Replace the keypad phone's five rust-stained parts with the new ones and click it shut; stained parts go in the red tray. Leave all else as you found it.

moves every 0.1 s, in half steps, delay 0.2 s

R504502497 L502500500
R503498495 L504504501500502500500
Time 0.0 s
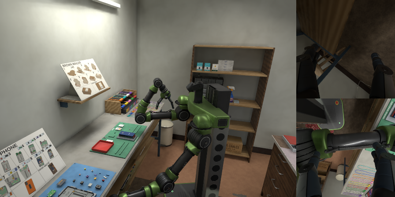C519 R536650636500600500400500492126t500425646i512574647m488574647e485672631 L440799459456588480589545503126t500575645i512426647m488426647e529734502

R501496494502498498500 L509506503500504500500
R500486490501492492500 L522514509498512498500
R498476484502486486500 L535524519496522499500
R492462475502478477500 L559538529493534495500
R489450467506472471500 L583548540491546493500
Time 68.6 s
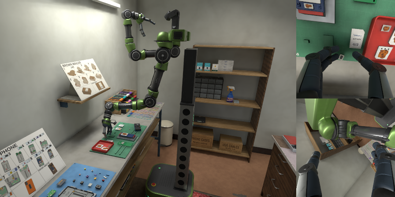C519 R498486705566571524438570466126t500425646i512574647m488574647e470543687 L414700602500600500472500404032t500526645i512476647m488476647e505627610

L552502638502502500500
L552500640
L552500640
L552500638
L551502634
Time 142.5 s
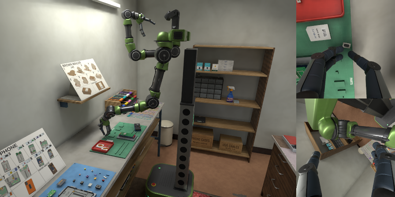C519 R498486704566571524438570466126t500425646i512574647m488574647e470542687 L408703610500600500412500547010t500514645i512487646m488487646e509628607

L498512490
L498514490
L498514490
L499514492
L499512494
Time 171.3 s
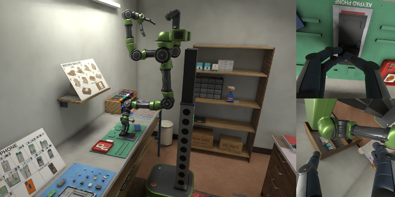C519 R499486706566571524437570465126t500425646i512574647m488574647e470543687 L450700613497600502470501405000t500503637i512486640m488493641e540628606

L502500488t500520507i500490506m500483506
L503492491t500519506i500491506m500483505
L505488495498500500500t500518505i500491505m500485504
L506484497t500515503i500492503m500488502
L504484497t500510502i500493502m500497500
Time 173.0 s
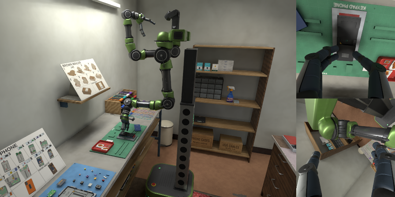C519 R498486705566571524438570466126t500425646i512574647m488574647e470542687 L450695611497600501471500404033t500526646i512475647m488476646e542628605

L468500487504468499500
L449500484506452499500t500503500
L430500479508434499500
L419500474508424499500
L412500471510416498500
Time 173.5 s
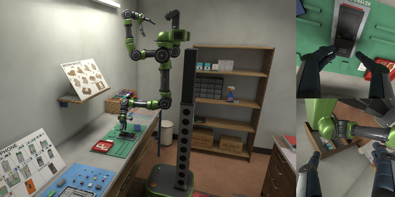C519 R498486704566571524438570466126t500425646i512574647m488574647e470542687 L445695610497600502485502401049t500533646i512467647m488467647e536629607

L410500470510414500500
L410500470511412502500
L410500470509412507500
L410500470509412509500
L410500470509412509500
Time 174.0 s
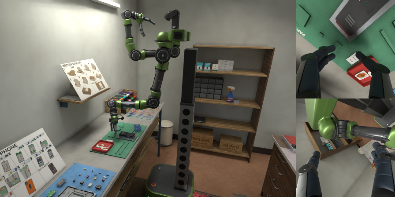C519 R498486705566571524438570466126t500425646i512574647m488574647e470542687 L426695605493600507546510412050t500534646i512467647m488467647e512628610

L414502471509414509500
L419506472509420507500
L431516476507432505500
L448526480505448503500
L470530487504466499500
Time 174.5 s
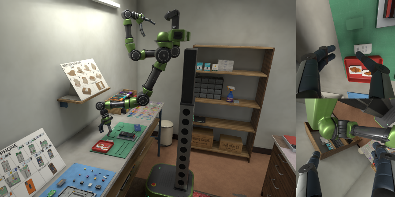C519 R498486704566571524438570466126t500425646i512574647m488574647e470542687 L408696600483598507586518453050t500534646i512467647m488467647e491622607

L487530492502482498500
L495522497502492498500
L502514498
L502508498
L504504497
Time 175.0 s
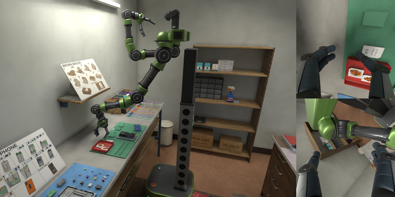C519 R498486704566571524438570466126t500425646i512574647m488574647e470542687 L402701598483598505594518471050t500534646i512467647m488467647e479616605

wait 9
L504498497
hold
hold
hold
L506504497
L506508497
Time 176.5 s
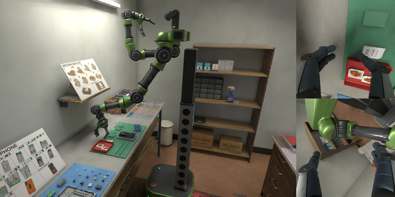C519 R498486704566571524438570466126t500425646i512574647m488574647e470542687 L402701598483598505594518471050t500534646i512467647m488467647e479615605

L505514495
L503518495
L504520497
L502518498
L502514498
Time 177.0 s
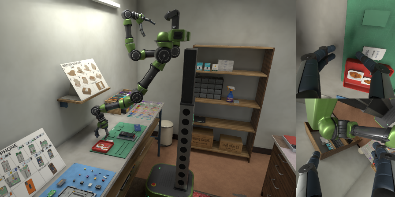C519 R498486704566571524438570466126t500425646i512574647m488574647e470542687 L402703598483598505594518471050t500534646i512467647m488467647e478615605

L504510497
L508504497
L514502496
L523500492
L531502489
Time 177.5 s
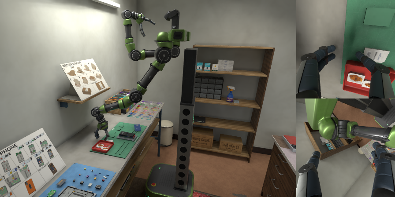C519 R498486704566571524438570466126t500425646i512574647m488574647e470542687 L402706598483598505594518471050t500534646i512467647m488467647e477614604

L536500486
L540500486
L540500486
L540502486
L540502486
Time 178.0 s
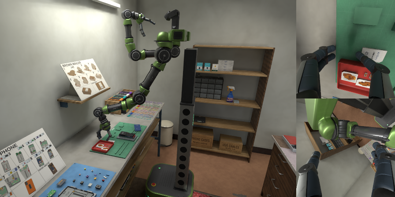C519 R498486704566571524438570466126t500425646i512574647m488574647e470542687 L408706596483598505594518471050t500534646i512467647m488467647e483618604

L540502486
L542502485
L542502485
L540502486
L539502488
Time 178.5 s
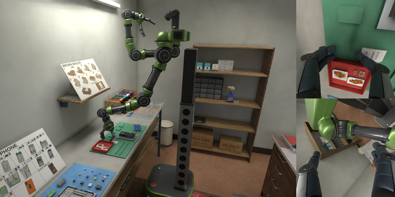C519 R498486705566571524438570466126t500425646i512574647m488574647e470542687 L415706594483598505594518471049t500533646i512467647m488467647e492622604

L531502489
L525502490
Lt500502500
L506500497
L498496498
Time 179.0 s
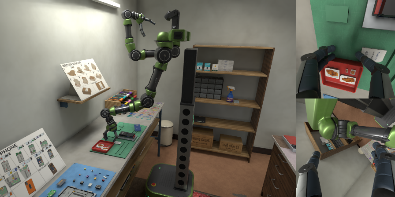C519 R498486704566571524438570466126t500425646i512574647m488574647e470542687 L422706592483598505594518471049t500533646i512467647m488467647e499625604

L492490501
L490484502
L492480501t500499500
L498482498
L500486498
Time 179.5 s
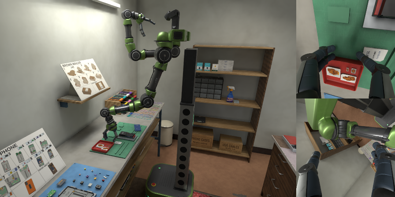C519 R498486704566571524438570466126t500425646i512574647m488574647e470542687 L421705592483598505594518471051t500535645i512467647m488467647e499625604

L502492498
L502496498
hold
hold
hold
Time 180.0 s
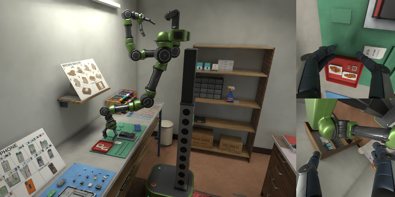C519 R498486704566571524438570466126t500425646i512574647m488574647e470542687 L420702592483598505594518471050t500534646i512467647m488467647e499625605

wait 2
L505500495500506498500t500492500i500509500m500508500
L509500494500516498500t500488500i500513500m500512500
L515498494499534496500t500489500m500512500
L523498490497554494500t500490498i500508498m500507499
L529498489497572492500t500497500i500503500m500502500
L534500486495584493500t500491497i500508498m500507498
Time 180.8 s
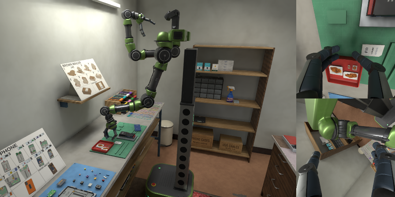C519 R498486704566571524438570466126t500425646i512574647m488574647e470542687 L421701592485599506592517464030t500524646i512477647m488476647e499625605

L541502488493592491500t500483493i500515495m500515495
L541502488491596493500t500502501i500498500m500500501
L543502487489596494500m500495502
L541502488489596496500i500491503
L541502488489596496500
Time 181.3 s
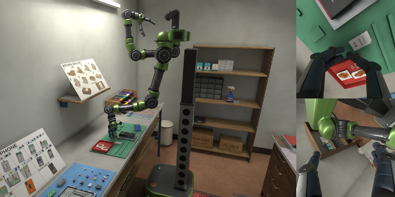C519 R498486704566571524438570466126t500425646i512574647m488574647e470542687 L428701590495600508553510416010t500513643i512486645m488485645e507627607

L541502488489594498500
L537502488490584500500
L533504489490570502500
L523508492494550501500
L515512494496532501500
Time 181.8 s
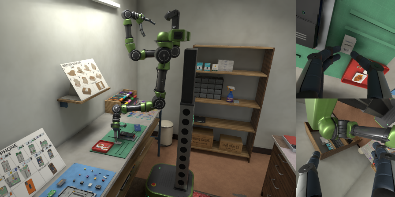C519 R498486704566571524438570466126t500425646i512574647m488574647e470542687 L436701588501600502492502400023t500521645i512480647m488480646e522629608

hold
L504508497
hold
L504504497
hold
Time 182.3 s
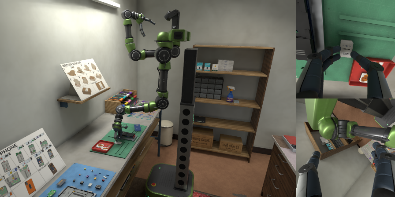C519 R498486704566571524438570466126t500425646i512574647m488574647e470542687 L438702587501600500474500403023t500521645i512480647m488480646e529629609

hold
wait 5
L501506496
L499508496500500502500
L499514496
L500518498
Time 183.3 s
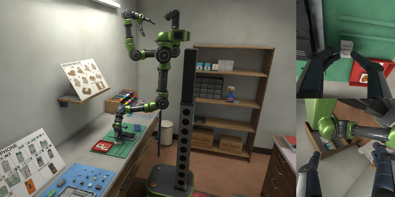C519 R498486704566571524438570466126t500425646i512574647m488574647e470542687 L438703587501600500474500403023t500521645i512480647m488480646e529629609

L502520498502500502500
L502520498
L502516498
L501512496
hold
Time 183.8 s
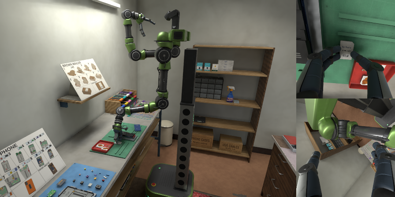C519 R498486704566571524438570466126t500425646i512574647m488574647e470542687 L438706587499600500474500403023t500521645i512480647m488480646e529629609

hold
hold
Lt500495500i500505500m500505500
hold
Li500505500m500505500
Lt500500499i500506500m500501500
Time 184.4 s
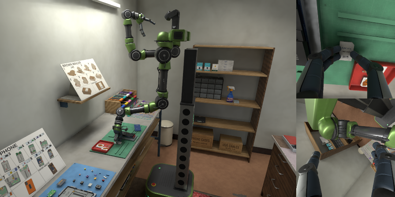C519 R498486705566571524438570466126t500425646i512574647m488574647e470542687 L438707587499600500474500403022t500520645i512481647m488481647e529629609

Lt500491497i500507498m500507498
Lt500482493i500513495m500513495
Lt500475488i500519491m500519492
Li500519492
L502504498
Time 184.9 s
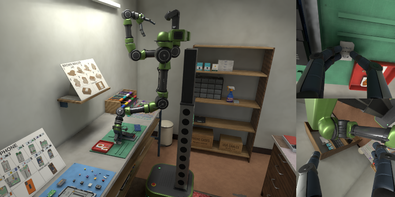C519 R498486704566571524438570466126t500425646i512574647m488574647e470543687 L438707587499600501474500403018t500519646i512483647m488483647e528629609

L502500498
L502496498
L502490498
L502486498
L502486498
L504490497
L502494498
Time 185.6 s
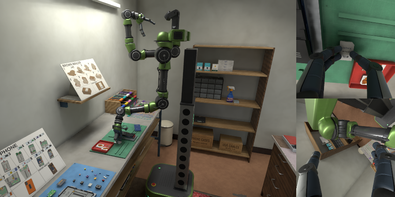C519 R498486704566571524438570466126t500425646i512574647m488574647e470542687 L438705587499600500474500403018t500518645i512483647m488483647e529629609

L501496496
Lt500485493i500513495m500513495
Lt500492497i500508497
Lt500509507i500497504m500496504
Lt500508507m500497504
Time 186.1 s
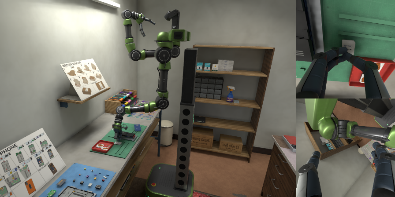C519 R498486704566571524438570466126t500425646i512574647m488574647e470542687 L438704587499600500474500403000t500501638i512496643m488496642e529629609

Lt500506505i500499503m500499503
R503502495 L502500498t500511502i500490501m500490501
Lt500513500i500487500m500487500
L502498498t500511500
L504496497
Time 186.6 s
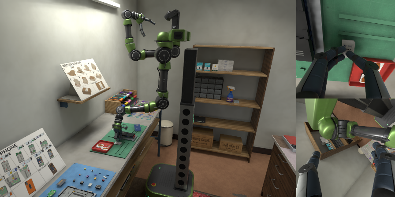C519 R498486704566571524438570466126t500425646i512574647m488574647e470543687 L438703587499600500474500403006t500512645i512489647m488489646e529629609

hold
L504500497
L502504498
hold
hold
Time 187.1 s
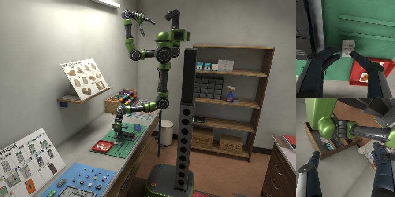C519 R498486705566571524438570466126t500425646i512574647m488574647e470543687 L438703587499600500474500403024t500521645i512480646m488480646e530629609

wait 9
L503506495
L503508493
L503512491500498500500
L500514490500496500500
L500516490500496500500
